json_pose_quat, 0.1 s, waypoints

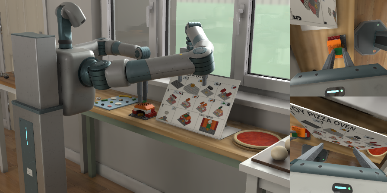R 543 -374 242, 0 0 -100, 13 -99 0, 128. L 498 -72 98, -1 -1 -100, -100 -6 1, 31. Base. Camera -1017 -1534 692, 70 67 -26, 69 -72 0
{"right": {"position": [0.543, -0.374, 0.242], "rotation": [0.001, -0.998, -0.064, 0.000], "gripper": 0.128}, "left": {"position": [0.498, -0.072, 0.098], "rotation": [0.005, 0.726, -0.687, 0.001], "gripper": 0.031}, "base": [0.000, 0.000, 0.000]}

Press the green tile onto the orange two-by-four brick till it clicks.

{"right": {"rotation": [-0.001, -0.998, -0.063, 0.001]}, "left": {"position": [0.499, -0.068, 0.091], "rotation": [0.003, 0.724, -0.690, 0.001], "gripper": 0.019}, "base": [0.000, -0.001, 0.000]}
